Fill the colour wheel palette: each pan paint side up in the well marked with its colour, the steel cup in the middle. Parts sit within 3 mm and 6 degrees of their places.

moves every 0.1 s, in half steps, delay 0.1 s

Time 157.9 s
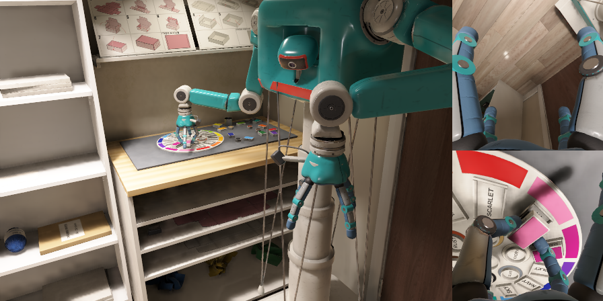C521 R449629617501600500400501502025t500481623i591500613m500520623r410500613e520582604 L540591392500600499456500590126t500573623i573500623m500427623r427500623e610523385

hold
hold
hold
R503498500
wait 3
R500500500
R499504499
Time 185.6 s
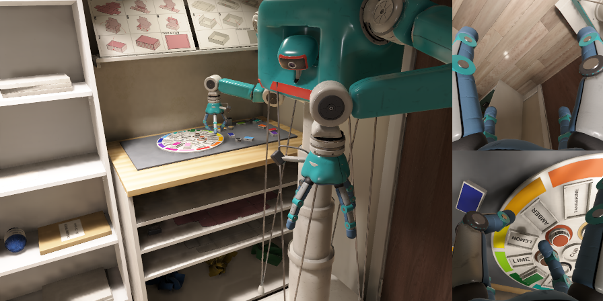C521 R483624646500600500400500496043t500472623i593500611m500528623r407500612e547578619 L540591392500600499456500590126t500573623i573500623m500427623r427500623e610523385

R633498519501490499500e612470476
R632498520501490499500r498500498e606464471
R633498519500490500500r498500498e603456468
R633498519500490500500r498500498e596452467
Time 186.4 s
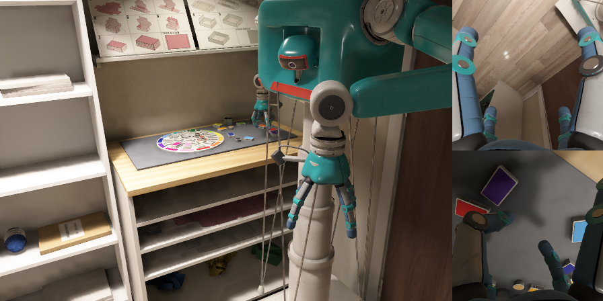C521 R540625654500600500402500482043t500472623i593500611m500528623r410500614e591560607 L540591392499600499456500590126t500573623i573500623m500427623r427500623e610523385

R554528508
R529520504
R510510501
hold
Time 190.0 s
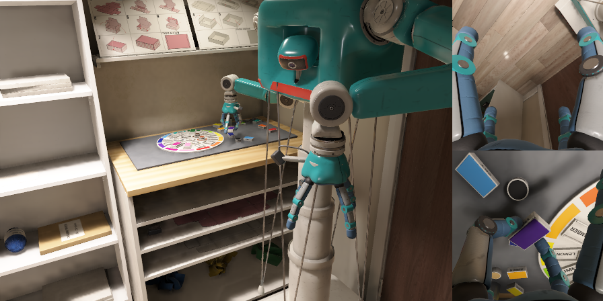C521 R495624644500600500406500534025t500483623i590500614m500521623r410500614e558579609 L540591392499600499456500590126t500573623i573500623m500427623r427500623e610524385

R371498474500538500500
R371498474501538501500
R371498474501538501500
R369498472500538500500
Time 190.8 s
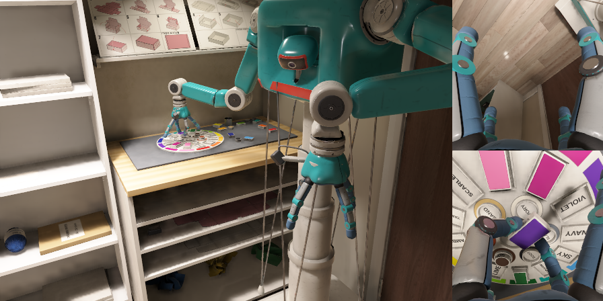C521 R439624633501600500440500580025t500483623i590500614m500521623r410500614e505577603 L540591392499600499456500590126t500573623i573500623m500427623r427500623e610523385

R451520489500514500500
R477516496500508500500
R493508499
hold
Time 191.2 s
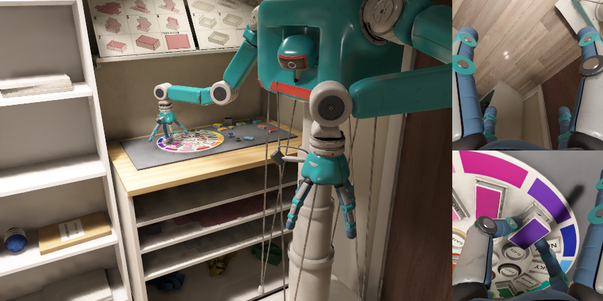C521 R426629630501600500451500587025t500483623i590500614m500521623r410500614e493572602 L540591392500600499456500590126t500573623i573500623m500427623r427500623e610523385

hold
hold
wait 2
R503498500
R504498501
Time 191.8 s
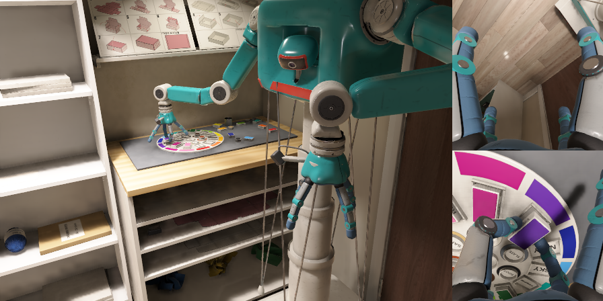C521 R426629630500600500451500587025t500483623i590500614m500521623r410500614e493572602 L540591392500600499456500590126t500573623i573500623m500427623r427500623e610523385

hold
hold
hold
R500500500
R501504499500502500500
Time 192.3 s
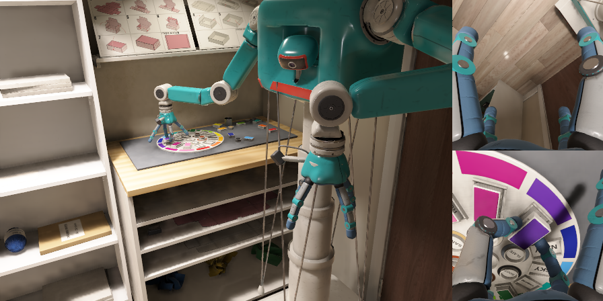C521 R427629630500600500451500587025t500483623i590500614m500521623r410500614e493572602 L540591392500600499456500590126t500573623i573500623m500427623r427500623e610523385

R503508500
R503510500
R501508501
R500504500
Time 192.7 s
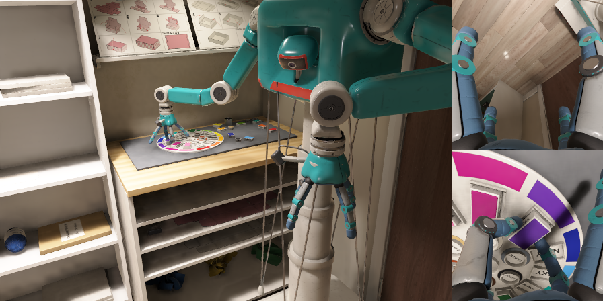C521 R427631630500600500452500588025t500483623i590500614m500521623r410500614e493572602 L540591392500600499456500590126t500573623i573500623m500427623r427500623e610523385

R500502500
hold
hold
R501500499t500501499
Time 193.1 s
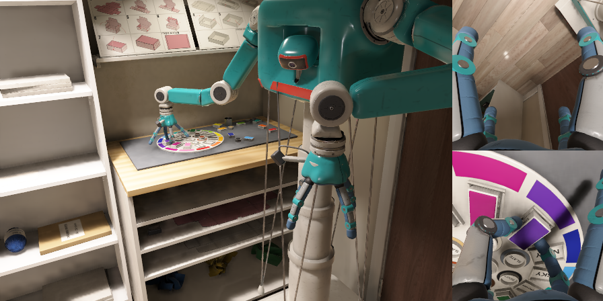C521 R427632630500600500452500588025t500482623i590500614m500520622r410500614e493572602 L540591392499600499456500590126t500573623i573500623m500427623r427500623e610523385

R501498499t500501500m500499500
Rt500499500m500501500
R503494500t500498500m500502500
R507484501t500497500m500504500
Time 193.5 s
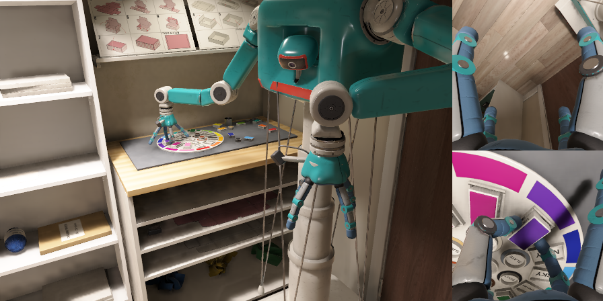C521 R427632630500600500452500588027t500481623i590500614m500521623r410500614e493572602 L540591392500600499456500590126t500573623i573500623m500427623r427500623e610523385

R516470503500498500500t500495500m500504500
R541458505500496500500t500492500i503500498m500506500r497500498
R568454507500494500500i505500496m500504500r495500496
R598466510500492500500r495500496
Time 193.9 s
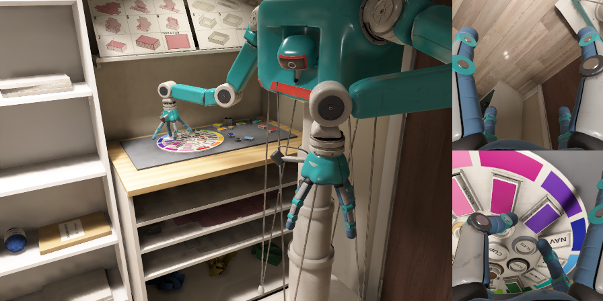C521 R433625630500600500450500586039t500474623i592500612m500527623r408500612e497575601 L540591392500600499456500590126t500573623i573500623m500427623r427500623e610523385

R623484512500490500500i503500497
R633494513500488500500i502500498r497500497
R637498514500486500500i502500498r498500498
R637498514500486500500i503500497
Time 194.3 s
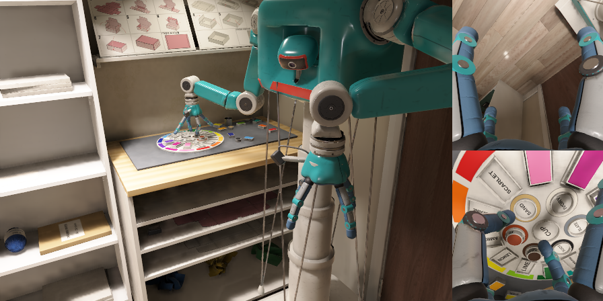C521 R459622633500600500443500582043t500472623i594500611m500528623r405500610e519582600 L540591392500600499456501590126t500573623i573500623m500427623r427500623e610523385

R634498515500488500500r497500498
R634504515501488499500
R631512515500488497500r499500498
R613526512499490499500e592484475
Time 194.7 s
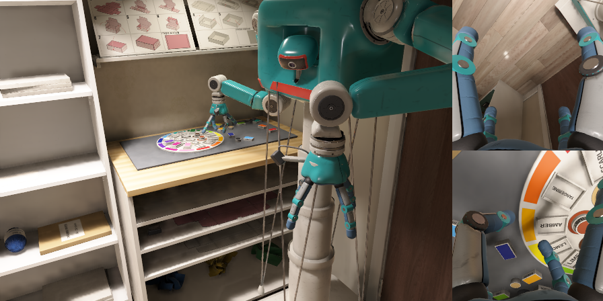C521 R489623636500600501435499576043t500472623i594500611m500528623r404500609e546584598 L540591392500600499456500590126t500573623i573500623m500427623r427500623e610523385

R587538510500492500500e569484473
R554534505500494500500r500500501
R528524501r501500501
R511510502r499500500
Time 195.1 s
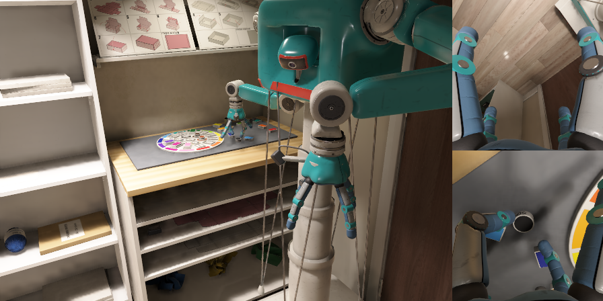C521 R505630638500600500431500572043t500472623i594500611m500528623r404500608e562580593 L540591392499600499456500590126t500573623i573500623m500427623r427500623e610523385

R504502501
Rr499500499
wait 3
R499498499
R497498500
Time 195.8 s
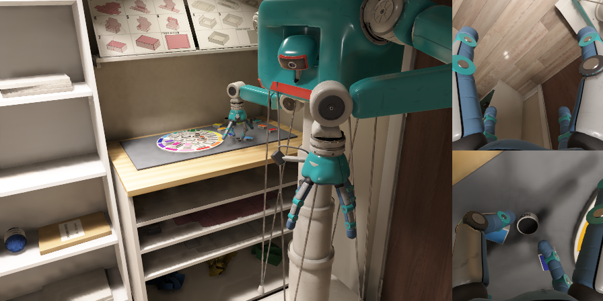C521 R506631638500600500431500572043t500472623i594500611m500528623r404500608e563580593 L540591392500600499456500590126t500573623i573500623m500427623r427500623e610523385

hold
hold
hold
R501506501t500505500i503500498m500496500
R501512501
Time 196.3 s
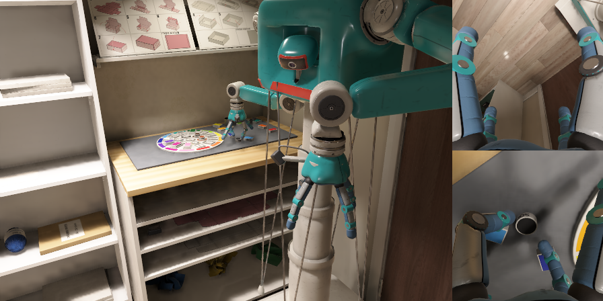C521 R506631638500600500431500572043t500472623i594500611m500528623r404500608e563580593 L540591392500600499456500590126t500573623i573500623m500427623r427500623e610523385

R501516501t500505500m500496500
R501518499t500505500m500496500
R501514499t500505500m500496500
R500506500t500505500m500496500
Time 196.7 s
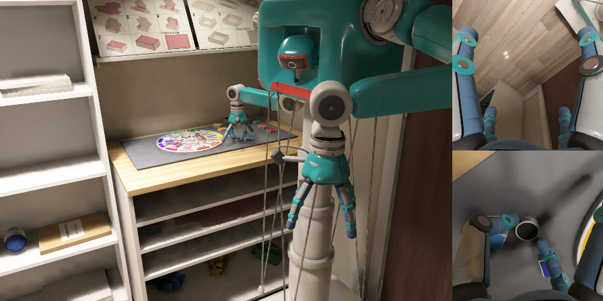C521 R506635638500600500431500572032t500478623i596500609m500524623r404500608e563580593 L540591392499600499456500590126t500573623i573500623m500427623r427500623e610523385

Rt500505500m500496500
Rt500503500m500496500
Rt500502499i499500501m500497499r501500501
R499498501i497500503r502500502
R495486503t500504498i496500504m500496498r503500503
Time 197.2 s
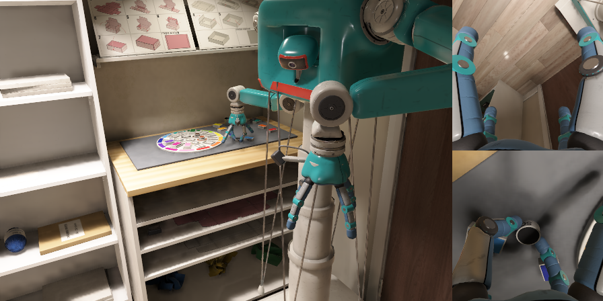C521 R506635638500600500431500572025t500482624i596500609m500520623r404500608e562580593 L540591392499600499456500590126t500573623i573500623m500427623r427500623e610523385

R486468504i497500502r504500503
R462450509i499500501r504500504
R433438518i499500501
R404440527i498500502r502500502
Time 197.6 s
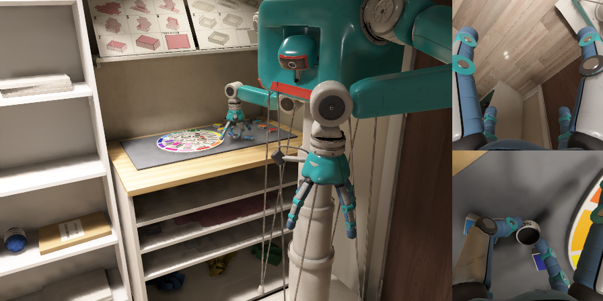C521 R502630639500600500431500572024t500483623i593500612m500520623r408500612e560581595 L540591392499600499456500590126t500573623i573500623m500427623r427500623e610523385

R383450533i499500500r501500501
R370470535r499500499
R368490535500498500500
R369504536
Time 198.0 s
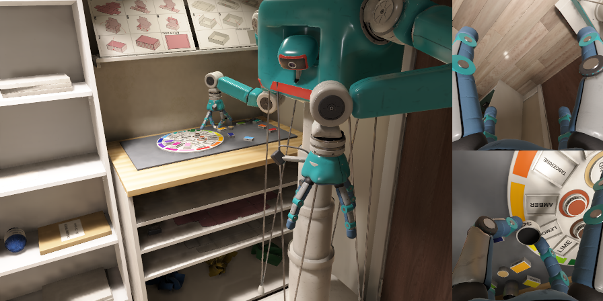C521 R478620645500600500431500572024t500483623i590500614m500520623r409500613e538582608 L540591392499600499456500590126t500573623i573500623m500427623r427500623e610523385

R375514536
R391530529
R415540524
R447536515
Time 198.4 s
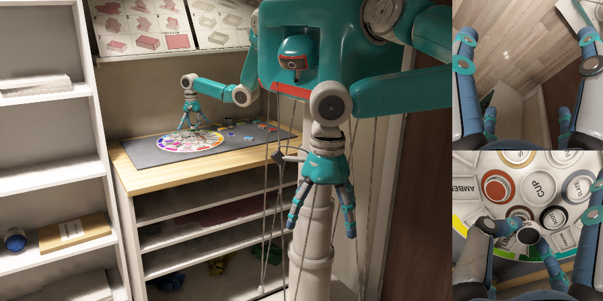C521 R451623653500600500430500572024t500483623i589500615m500520623r410500614e513576617 L540591392499600499456500590126t500573623i573500623m500427623r427500623e610523385

R472524507
R490512505
R499502501
hold
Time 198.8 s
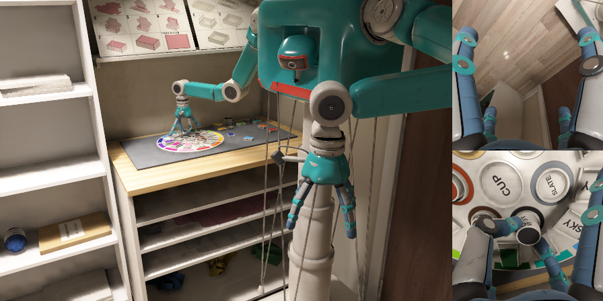C521 R443629655500600500430500572024t500483623i589500615m500520623r410500614e505572618 L540591392500600499456500590126t500573623i573500623m500427623r427500623e610523385

hold
hold
hold
R503498500
hold
R503498500
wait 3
R501502499
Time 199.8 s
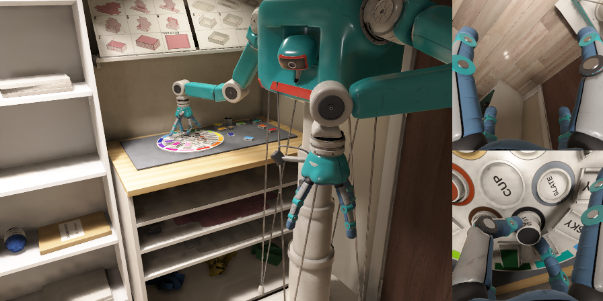C521 R443629655500600500430500572024t500483623i589500615m500520623r410500614e505573618 L540591392500600499456500590126t500573623i573500623m500427623r427500623e610523385

R503506497
R504508498
R503508500
R500506500
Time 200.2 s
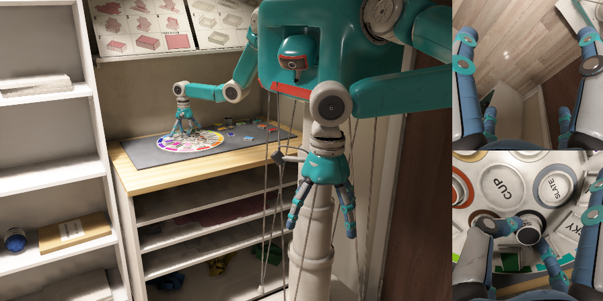C521 R443631654500600500430500572024t500483623i589500615m500520623r410500614e506573618 L540591392500600499456500590126t500573623i573500623m500427623r427500623e610523385

R500504500
hold
hold
Rt500502499i503500497
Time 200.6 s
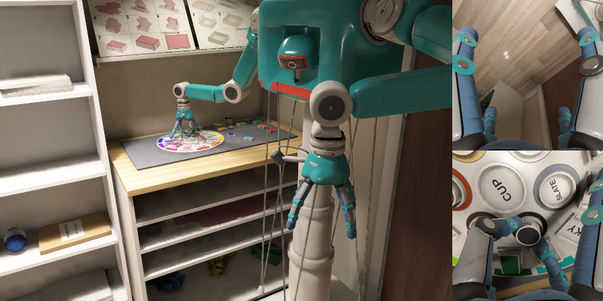C521 R443632655500600500430500572024t500482623i589500615m500520623r410500614e506573618 L540591392500600499456500590126t500573623i573500623m500427623r427500623e610523385

R501498501t500501500i501500499m500499500r499500500
Rt500499500i501500500m500501500
R500494500t500498500m500502500
R500484500t500497500m500504500r501500501
R501472501t500496500i501500500m500505500r502500502
R509464505t500492499i504500497m500507500r497500498
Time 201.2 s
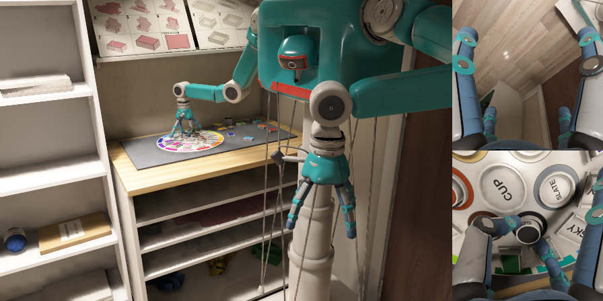C521 R443631654500600500430500572029t500480623i588500615m500522623r409500613e506573618 L540591392500600499456500590126t500573623i573500623m500427623r427500623e610523385

R518462510500502500500i505500496m500504500r495500496
R540474525500504500500t500495500
R565488539500506500500i504500497r496500497
R590496555500510500500i503500497
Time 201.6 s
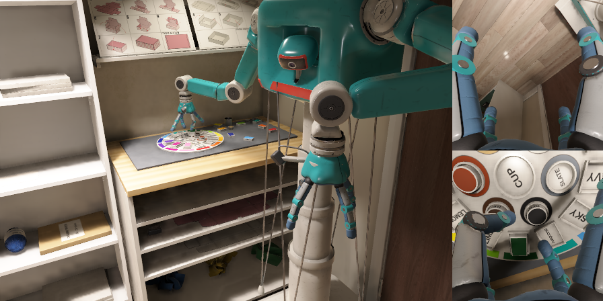C521 R448624657500600501431500573042t500472623i593500612m500527623r406500611e510574619 L540591392500600499456500590126t500573623i573500623m500427623r427500623e610523385

R606500567500512500500r498500498e568510517
R613502571500512500500i503500497
R610504568500512500500
R594518559500510500500r497500497
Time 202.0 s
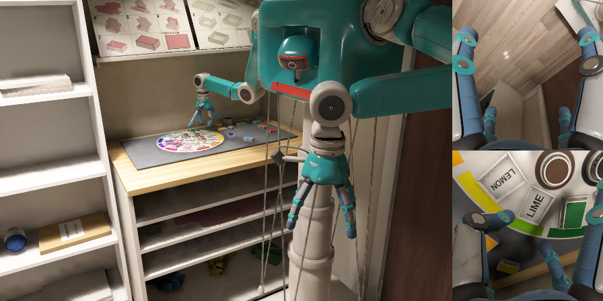C521 R469624671500600500438500578043t500471623i593500611m500527623r406500610e524576623 L540591392500600499456500590126t500573623i573500623m500427623r427500623e610524385

R575530548500508500500
R549528530
R525518514500502500500
R509510505r498500498
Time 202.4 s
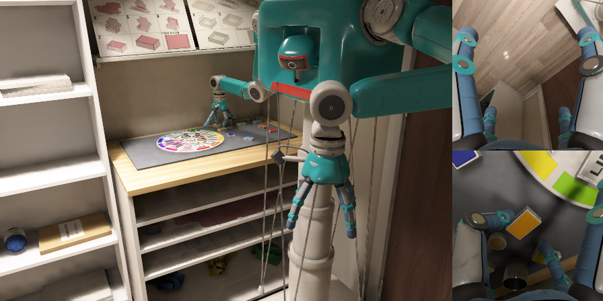C521 R486630681500600500442500582043t500471623i594500611m500527623r406500610e534575627 L540591393499600499456500590126t500573623i573500623m500427623r427500623e610524385

R501502501
hold
hold
hold
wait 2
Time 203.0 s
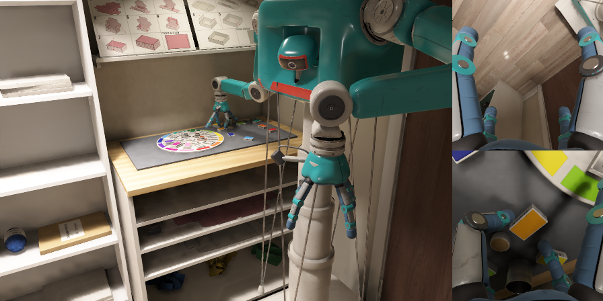C521 R487631682500600500443500582043t500471623i594500611m500527623r406500611e534575627 L540591392500600499456500590126t500573623i573500623m500427623r427500623e610524385

R497498500
hold
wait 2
R501504501t500505500i503500498m500496501
R501510501
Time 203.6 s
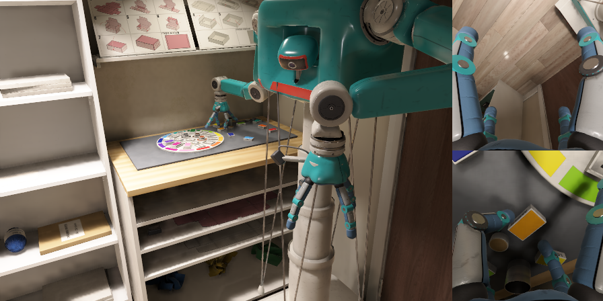C521 R487631682500600500443500582043t500471623i594500611m500527623r406500611e534575627 L540591392500600499456500590126t500573623i573500623m500427623r427500623e610524385

R500514500t500505500m500495500
R500516500t500505500m500494500
R501512499t500505500m500494500
R503506500t500505500m500494500
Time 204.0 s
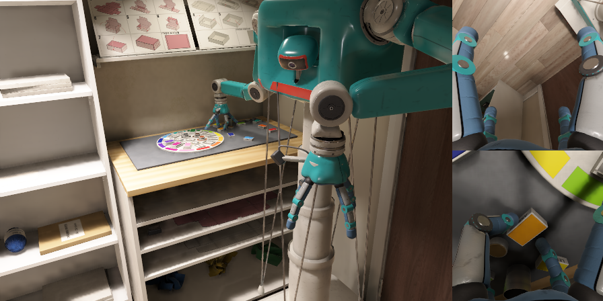C521 R487634682500600500443500582031t500478623i596500609m500522623r406500611e533575627 L540591392500600499456500590126t500573623i573500623m500427623r427500623e610524385

R501502501t500505500m500494500
Rt500502499m500496498
R500500500t500502498i497500502m500495497r499500499
R500498500i496500503r500500499
R500486500i496500503m500497499r501500500
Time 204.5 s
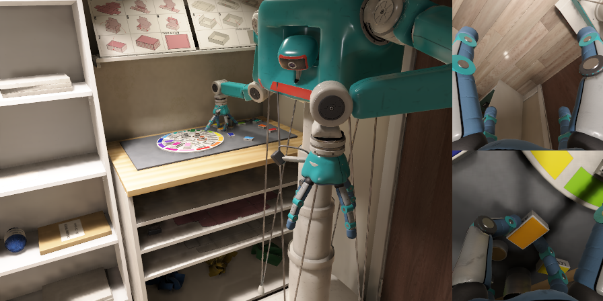C521 R487635682500600500443500582025t500481623i595500609m500519623r406500611e533575627 L540591392499600499456500590126t500573623i573500623m500427623r427500623e610524385

R501470499m500497499
R498452487500506500500
R491446468500514500500i498500502
R483460437500528500500
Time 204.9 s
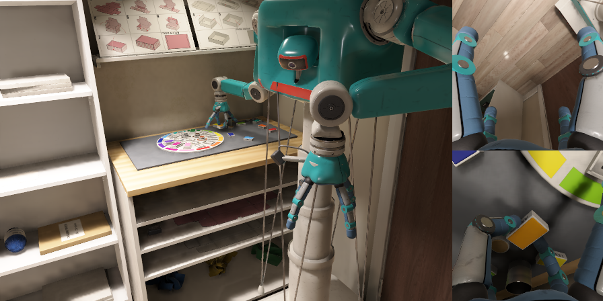C521 R487629681500600500444500583025t500480623i592500612m500519623r410500614e534575626 L540591392500600499456500590126t500573623i573500623m500427623r427500623e610524385

R475478411500542500500
R469492390499552499500
R466500379499556499500
R471512391500550500500
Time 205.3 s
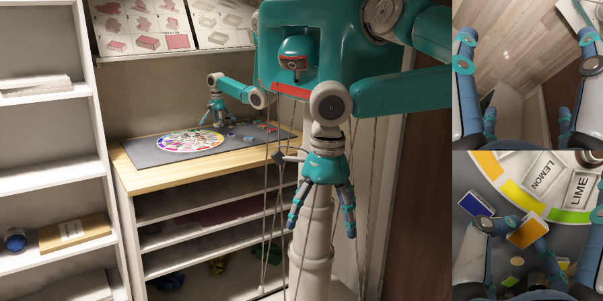C521 R482624663500600500470500595025t500480623i590500613m500519623r411500614e532581612 L540591392499600499456501590126t500573623i573500623m500427623r427500623e610524385

R478520416500538500500
R487522448500524500500
R494516476500512500500
R498508490
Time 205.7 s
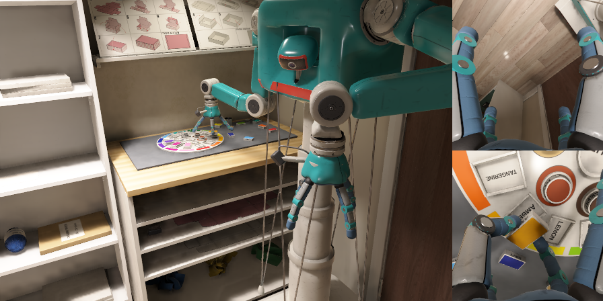C521 R476628644500600500499500600025t500480623i590500614m500519623r411500614e529585595 L540591392500600499456500590126t500573623i573500623m500427623r427500623e610524385

hold
hold
hold
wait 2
R503498503
